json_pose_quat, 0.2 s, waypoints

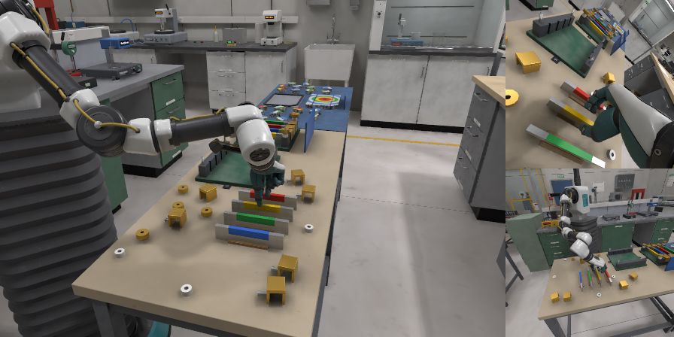R 490 -463 913, 0 0 -100, 70 71 0, 30, tips 15 25 125, 24 70 125, 6 69 125, -10 41 66, -21 39 59. Base. Camera 90 -1168 1381, 42 80 -43, 88 -47 -1
{"arm": {"position": [0.490, -0.463, 0.913], "rotation": [0.000, -0.378, -0.926, 0.000], "gripper": 0.030, "thumb": [0.015, 0.025, 0.125], "index": [0.024, 0.070, 0.125], "middle": [0.006, 0.069, 0.125], "ring": [-0.010, 0.041, 0.066], "little": [-0.021, 0.039, 0.059]}, "base": [0.000, 0.000, 0.000]}

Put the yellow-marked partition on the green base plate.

{"arm": {"position": [0.490, -0.462, 0.899]}}
